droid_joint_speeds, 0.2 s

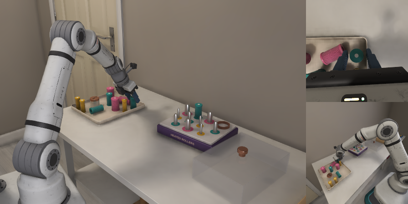R joints -38 31 97 -27 27 -134, 607 368 56, 49 12 -86, 24 -97 0, 45. Torso joints 333. Camera -99 -916 676, 49 77 -40, 84 -54 -1

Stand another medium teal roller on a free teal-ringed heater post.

[0.00, 0.01, -0.01, 0.00, 0.00, 0.00, 0.76, 0.000]
